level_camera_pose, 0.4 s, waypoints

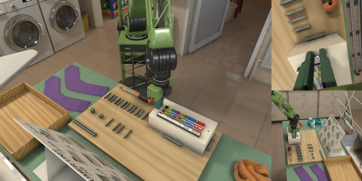R 83 628 606, 0 100 0, 64 0 77, 14. Base. Camera 720, -2 66 75, 100 3 0
R521657402500600500564500577014 B500500500

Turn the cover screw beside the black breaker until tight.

R521657401500600500504500600014
